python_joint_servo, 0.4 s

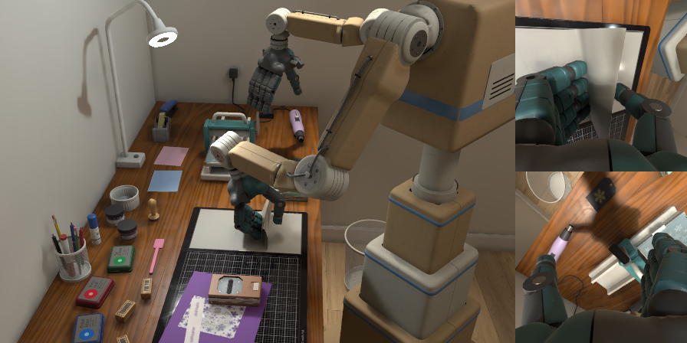R joints 67 -10 30 5 -93 -64, 643 32 231, 0 0 -100, 0 100 0, 156, tips 0 -96 181, 43 93 184, 14 93 184, -14 93 184, -43 93 184. L joints 0 32 86 -131 103 -133, 304 379 46, -28 -30 -91, -62 -67 41, 38, tips 0 31 181, 43 -33 183, 14 -33 183, -14 -33 183, -43 -33 183. Torso joints 657. Camera -663 1232 1017, 65 -55 -53, -65 -76 0
right.servo_j([1.178, -0.181, 0.531, 0.091, -1.618, -1.121])
right.gripper.move(0.156)
right.move_thumb(0.000, -0.096, 0.181)
right.move_index(0.043, 0.093, 0.184)
right.move_middle(0.014, 0.093, 0.184)
right.move_ring(-0.014, 0.093, 0.184)
right.move_little(-0.043, 0.093, 0.184)
left.servo_j([-0.005, 0.552, 1.505, -2.287, 1.798, -2.327])
left.gripper.move(0.038)
left.move_thumb(0.000, 0.031, 0.181)
left.move_index(0.043, -0.033, 0.183)
left.move_middle(0.014, -0.033, 0.183)
left.move_ring(-0.014, -0.033, 0.183)
left.move_little(-0.043, -0.033, 0.183)
torso.move(0.657)

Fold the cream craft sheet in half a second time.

right.servo_j([1.173, -0.181, 0.540, 0.090, -1.622, -1.122])
left.servo_j([-0.089, 0.533, 1.679, -2.404, 1.740, -2.270])
left.gripper.move(0.049)
left.move_thumb(0.000, 0.038, 0.181)
left.move_index(0.043, -0.035, 0.184)
left.move_middle(0.014, -0.036, 0.184)
left.move_ring(-0.014, -0.036, 0.184)
left.move_little(-0.043, -0.037, 0.184)
